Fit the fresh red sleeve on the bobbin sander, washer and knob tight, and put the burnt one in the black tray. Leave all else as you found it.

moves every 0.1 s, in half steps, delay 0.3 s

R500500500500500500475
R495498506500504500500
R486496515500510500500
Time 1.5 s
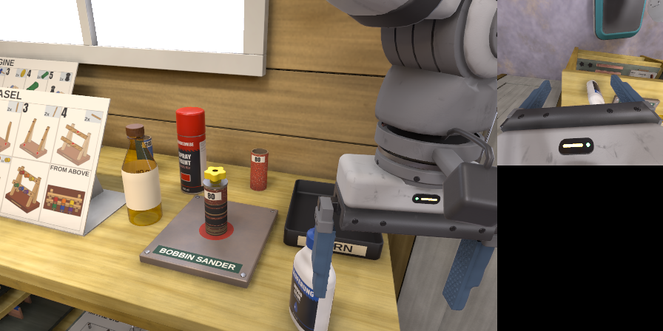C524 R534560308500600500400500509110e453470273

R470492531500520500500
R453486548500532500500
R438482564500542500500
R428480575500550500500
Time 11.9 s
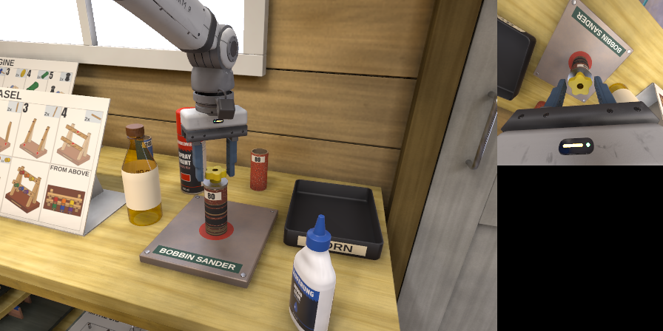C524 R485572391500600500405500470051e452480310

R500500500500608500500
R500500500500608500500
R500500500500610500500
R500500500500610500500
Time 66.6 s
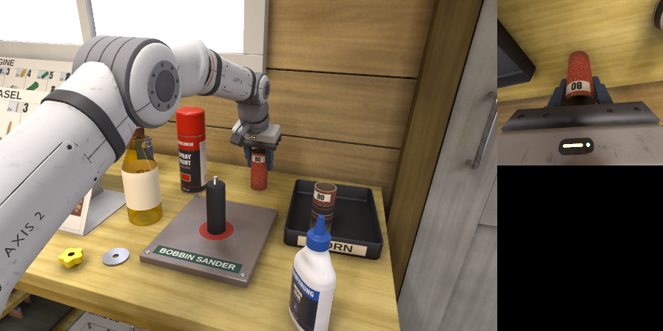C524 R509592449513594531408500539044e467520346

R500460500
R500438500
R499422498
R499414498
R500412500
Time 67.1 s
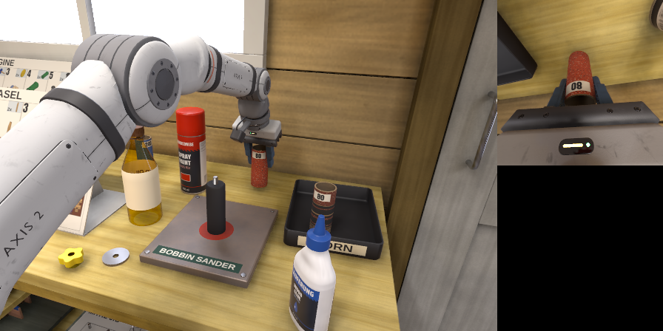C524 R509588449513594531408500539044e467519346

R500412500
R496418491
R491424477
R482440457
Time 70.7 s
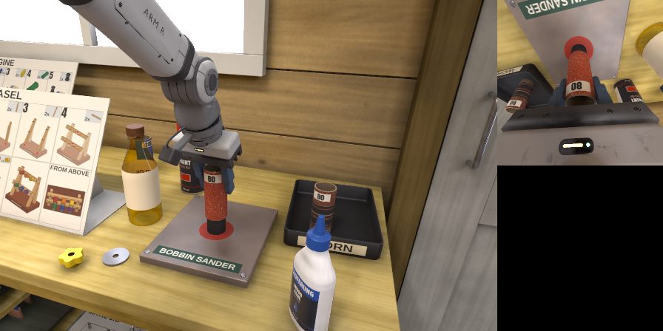C524 R486580393513594531408500539044e448476302

R501532502
R501528502
R501534502
hold
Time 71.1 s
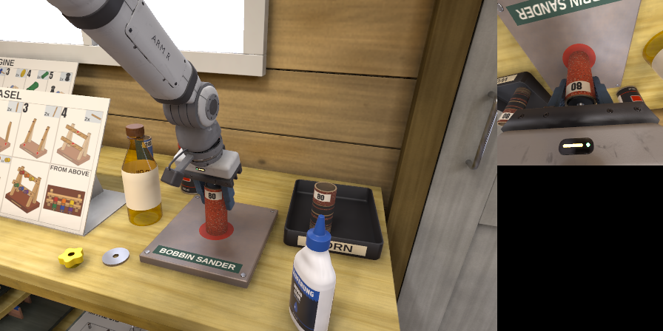C524 R487588393513594532408500539044e450478306

hold
hold
R500506500
R500502500
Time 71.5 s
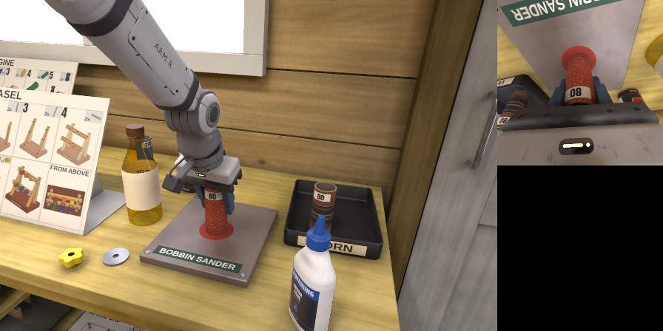C524 R487591393513594532408500539044e451479307

R500500500
hold
R500500500500498500500
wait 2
R500498500
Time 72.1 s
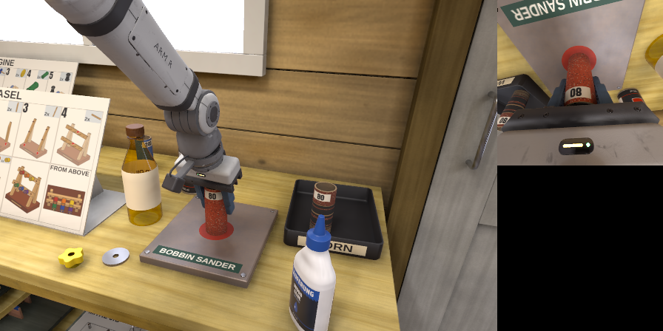C524 R487591393513594532408500539043e451479307

R500496500
hold
hold
R500496500500500500519
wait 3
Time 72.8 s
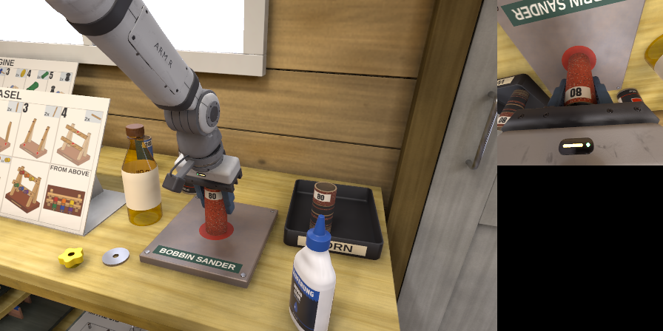C524 R487590393513594532408500538043e451478307

hold
hold
R502494499
R502480499
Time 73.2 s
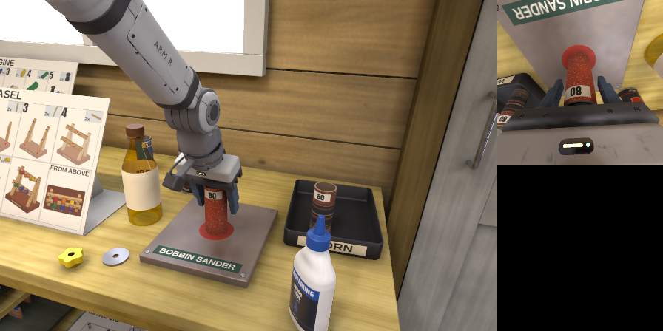C524 R487590394513594532408500538062e450478307

R500456500
R500428500
R499414498
R498416497500498500500
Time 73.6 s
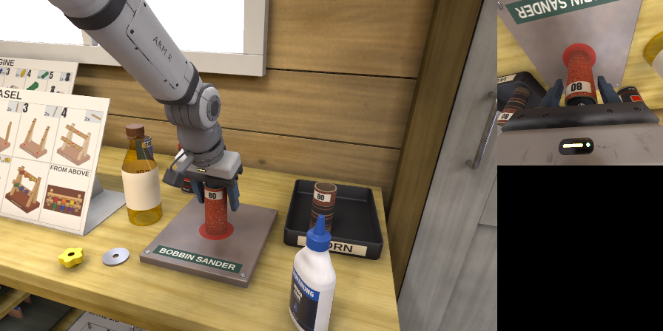C524 R487587393513594532408500538062e450478306

R489434488497486500500
R475464471496468501500
R457486450492446503500
R441496431490426503500
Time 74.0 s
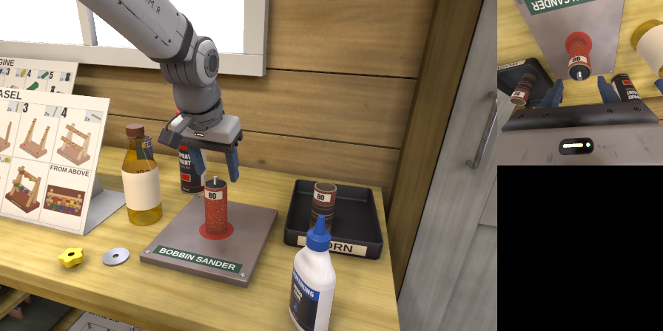C524 R486570393512594532407500536062e447474298

R426500423487414499500
R413502427486410498500
R403502446485418496500
R394502472487430495500
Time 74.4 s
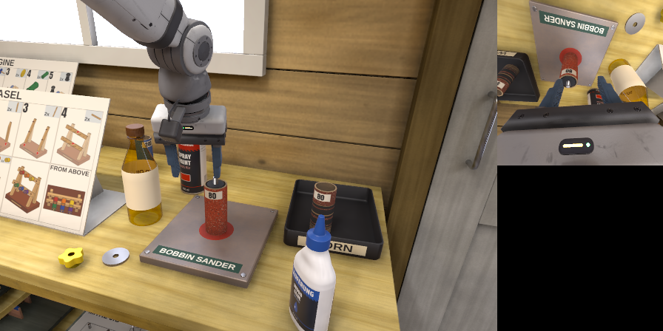C524 R476567381498596528400500493062e443471289

R394514492487436492500
R399530503487438489500
R420558505487440489500
R449584504489442488500
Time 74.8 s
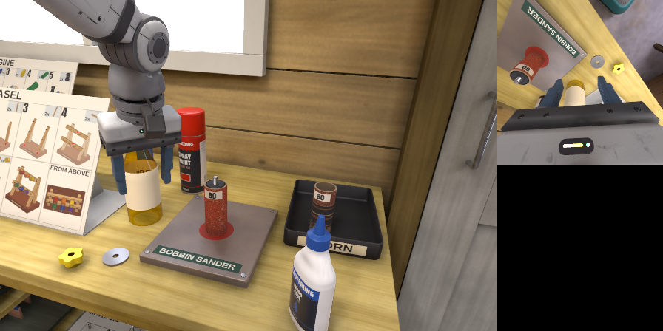C524 R455567372489598515420501440062e438469282

R476596500492448489500
R492596499496454491500
R499578498497466492500
R502552499498478494500
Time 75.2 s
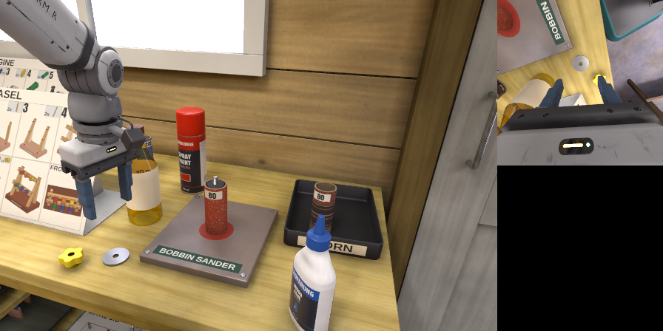C524 R440581372495600503453500412062e436471291

R503526500500488497500
R502510499
hold
R500500500500500500500
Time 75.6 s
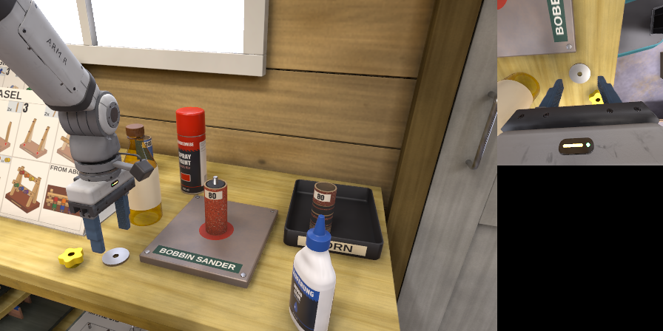C524 R440596372500600500475500403062e435475303

R500498500
R500504500
R498516501
R498530501
R498538501
